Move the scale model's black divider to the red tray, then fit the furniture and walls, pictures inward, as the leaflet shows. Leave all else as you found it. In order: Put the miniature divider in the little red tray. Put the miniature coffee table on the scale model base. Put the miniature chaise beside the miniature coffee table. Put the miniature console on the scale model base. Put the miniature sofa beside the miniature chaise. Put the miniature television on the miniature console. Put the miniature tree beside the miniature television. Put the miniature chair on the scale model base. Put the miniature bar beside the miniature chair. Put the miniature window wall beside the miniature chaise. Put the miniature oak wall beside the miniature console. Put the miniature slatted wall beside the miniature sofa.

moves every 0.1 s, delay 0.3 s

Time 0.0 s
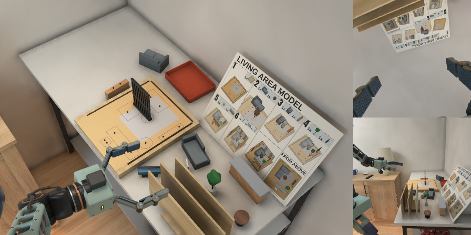C552 R488709373586515549451497587138e450641276

hold
R500498500
R500491500e500491500
R500483500e500482500
R500476500e501478498
R500475500e502480496
R500476499e502480497
R500480500e500480500
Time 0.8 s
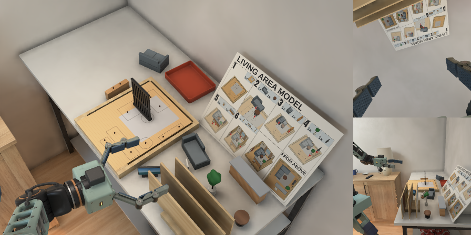C552 R488702373586515549451497587138e450635275

R500481500e499480501
R500482500e499480502
R500487500e497479506
R500495500
hold
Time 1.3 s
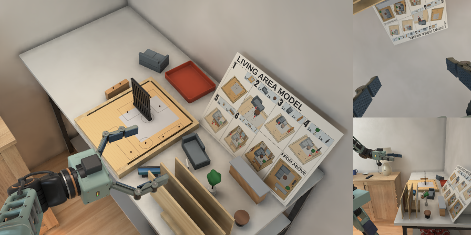C552 R488690373586515548451497587138e451624274

hold
hold
hold
hold
B500502501
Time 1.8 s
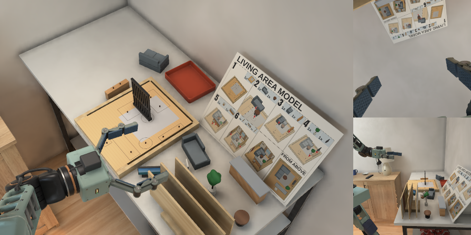C552 R488689373586515548451497587138e450621276

B501505504
R500500501 B502509506
B503513508
B503516510
B504519513
B504521515
B505524516
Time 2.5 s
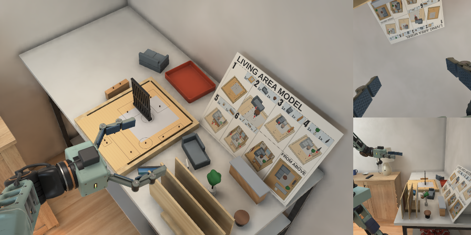C552 R486689377585515550450497587138e450621280

B505527518
B506530520
B506532521
B506534522
B506535523
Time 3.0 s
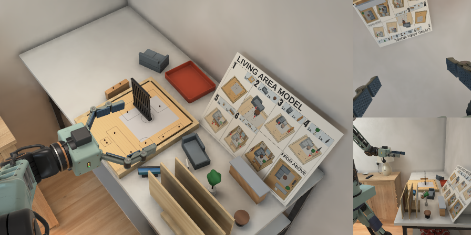C552 R478689394582515555445497583138e447621296

B507537525
B507538526
B507538526
B507539526
B507539526
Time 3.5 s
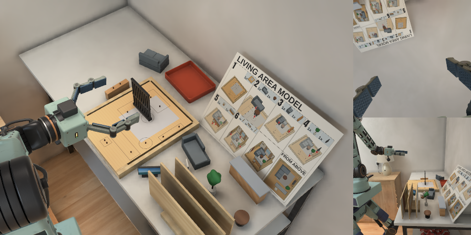C552 R466689414577515561438497579138e444621312

B507539527
B507539526
B507539526
B507538525
B507536524
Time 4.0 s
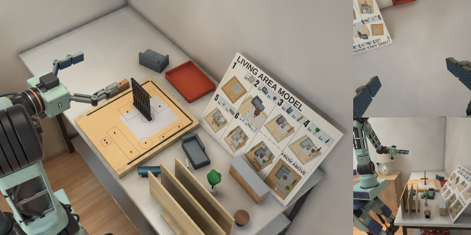C552 R448689440570515570430497571138e436621338

B507534523
B506533522
B506531521
B505529520
B505526517
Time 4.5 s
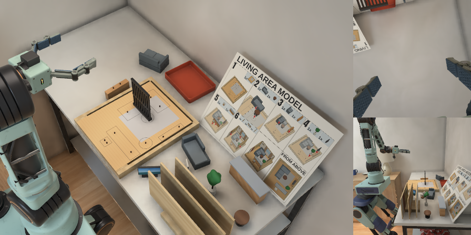C552 R430689460564515576424497565138e427621358

B505523515
B504520514
B503517512
B503515510
B503511507
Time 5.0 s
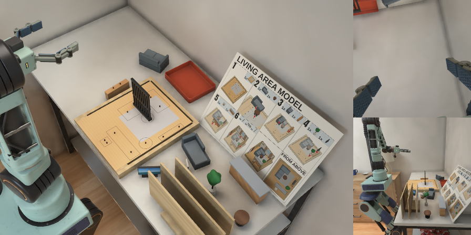C552 R417689473559515580420497560138e422621369

B502508505
B501504503
hold
hold
hold
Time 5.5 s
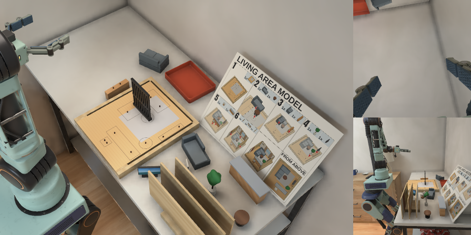C552 R409689480556515582418497557138e418621376

hold
hold
R501500500
R504502500500502502500
R508504499500504504500
R512507499500506506500
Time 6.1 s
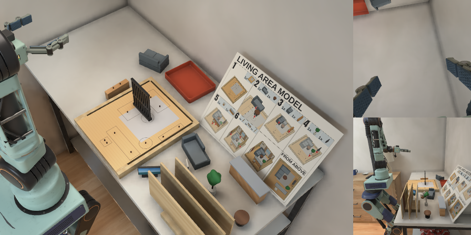C552 R409689480556515582418497557138e418621376

R516509498500508509500
R520512497501510511500e497500497
R523514495501512513500e495500496
R526516493502514515500e495499498
R527517492503516518500e496499499
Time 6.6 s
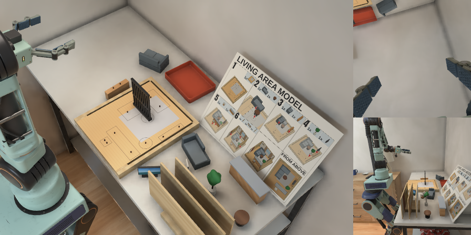C552 R417693479563522574427486566138e417621376

R528519491504519519500e495500499
R529521489505521520500e495500500
R528522487507523522500e495500500
R526522486508524523500e495499500
R524522485510526523500e495500501
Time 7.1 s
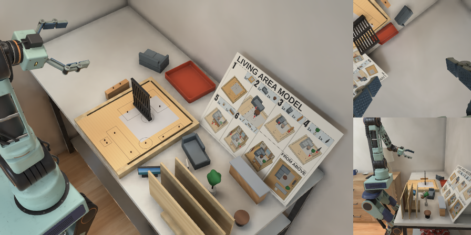C552 R431703474574541554460461583138e414621375

R522522486512528523500e495500502
R520521487513529522500e495500503
R518520489514530522500e495500504
R516518491515531522500e496500504
R514516494516531521500e497500504
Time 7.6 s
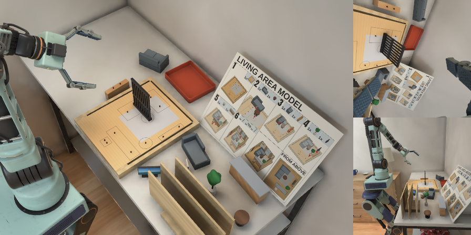C552 R443714467572562531517441579138e412621376

R513514496518532520500e498500504
R513511499518532518500e499500504
R514508502518531517500e500500505
R514506504518531516500e500500505
R515503505517530515500e500500504
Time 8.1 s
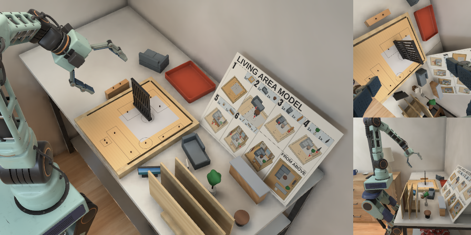C552 R452723464555583514579444523138e410621379

R515501506516528513500
R517500507516527512500
R517498508515525510500
R517497507514522509500
R516496506513520508500
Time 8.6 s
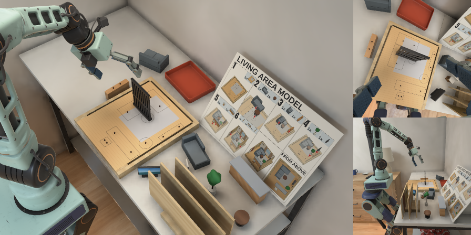C552 R459725466540590515588467465138e410621381

R516496505511518507500
R513496504509514505500
R511497504507511504500
R508497502505509503500
R506498502503505502500
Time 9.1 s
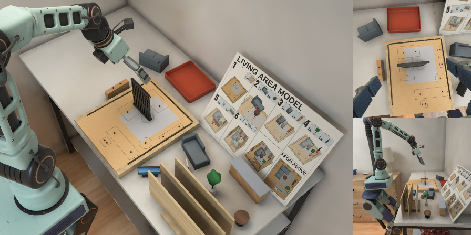C552 R469723470533592523568494427138e412621382

R502499501502502500500
hold
hold
hold
R499515499
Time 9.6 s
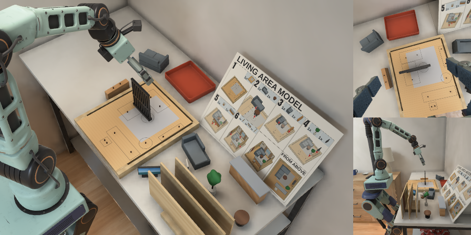C552 R471722471532591525561500421138e412621382

R499532499500500500484
R501543500
R503545502499499501500
R504538503
R504528503500500500500
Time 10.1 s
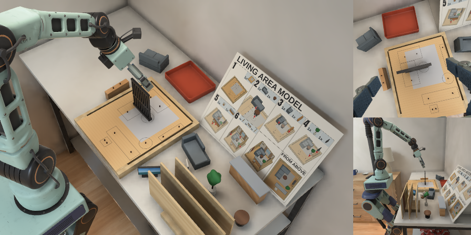C552 R471733471532591525561500421132e415622388

R502517501
R501508501
hold
R500500500
R500500500500500500460
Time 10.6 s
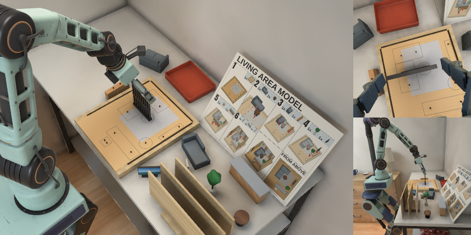C552 R473747472532592525562500421122e419624397

R500500500500500500460
R500500500500500500460
R500500500500500500460
R500500500500500500460
R500500500500500500490
R500500500500500500490
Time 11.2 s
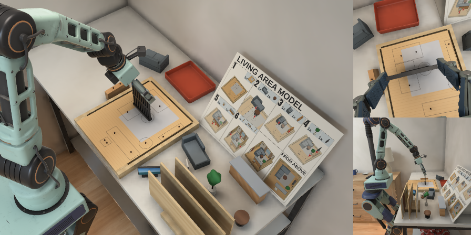C552 R473747472532592525562500421099e419624398

R500500500500500500490
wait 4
R500496500
R500492501
R504484504
R510478509
R522478521500501500500
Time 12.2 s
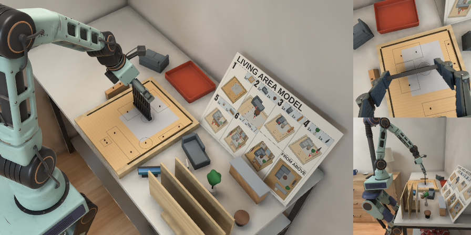C552 R473745472532592525562500421099e419623397

R534483533
R541491539500502500500
R542496540
R542501540501502499500
R543505541501502499500
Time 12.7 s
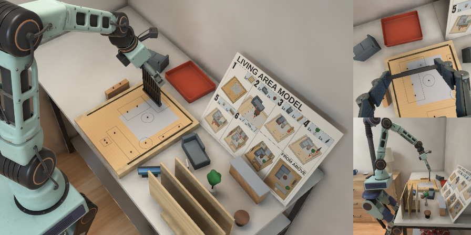C552 R484736483532592524561500421099e422625401

R542510540
R541514538501501499500
R535520533501502499500
R527523526
R516521516
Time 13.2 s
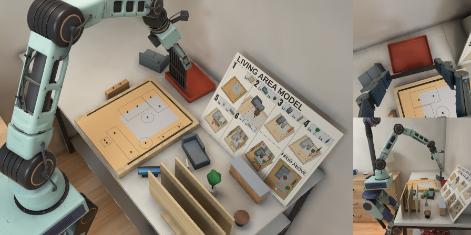C552 R507739504532592522558500419099e437637421

R507516507
R502508502
hold
hold
R500506500
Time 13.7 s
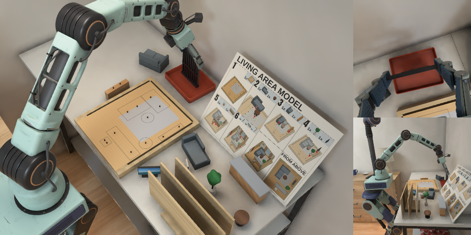C552 R517749514533592523557500418099e447650433

R500512500
R500512500
R500507500
R500503500
R500503500
hold
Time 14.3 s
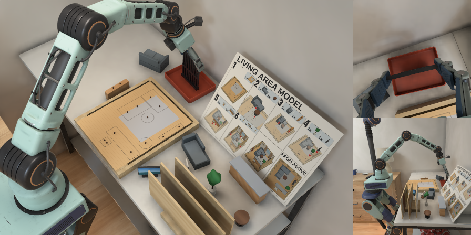C552 R517753514533592523557500418099e447652434

hold
R500501500500500500519
hold
hold
hold
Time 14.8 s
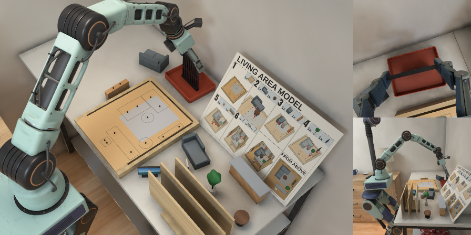C552 R517753514533592523557500418099e447652434

hold
hold
R499493499
R497481498
R495467493500501500500
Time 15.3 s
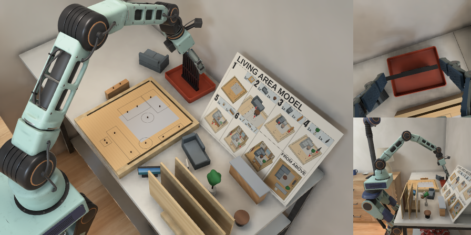C552 R517754514533592523557500418118e447652434

R495458484500503500500
R500460470500507500496
R507474454500512500500
R512487445500515500492
R514492442500517499500
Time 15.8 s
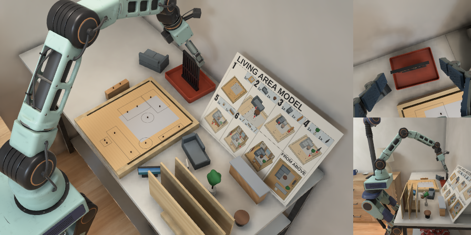C552 R515739509534591522554500416118e444645429

R515495442499518499496
R515498442499519499500
R515500442499520499495
R514500442500521499500
R515501443500521499495
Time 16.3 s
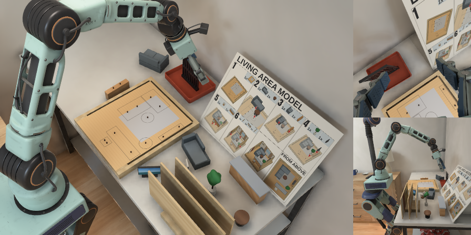C552 R523732476541591510524500403106e436633414

R516503444499522499500
R515505445499522499495
R515506444499522499500
R515507444499522499496
R515509444499522499500
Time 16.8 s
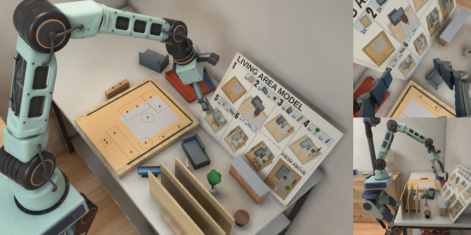C552 R530733448543590495488501401095e434630410

R515510445499521499495
R515511444499521499500
R515514445498521499495
R515516446499520499500
R515520447499520499496
